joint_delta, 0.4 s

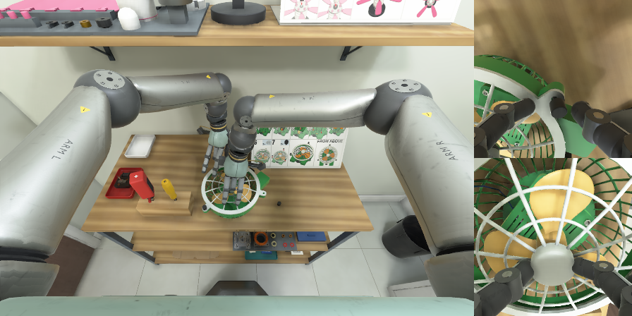R joints 92 14 -104 94 -67 5 -10, 492 21 121, -4 16 -99, -100 -1 4, 32, tips 0 -26 144, 23 78 145, 0 24 145, -23 78 145. L joints 96 4 -120 57 -70 29 -63, 612 56 119, -14 -6 -99, 88 -46 -9, 33, tips 0 26 145, 23 -103 129, 0 -24 147, -23 -102 129. Torso joints 774. Base. Head 0 50. Camera 130 -1 696, 64 0 -77, 0 -100 0

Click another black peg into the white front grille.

R492496492496506490497485t500531487i500500500m500453474r500501499 L500498499496499503498485t500492500i500500500m500508500r500500500 T499 B500500500
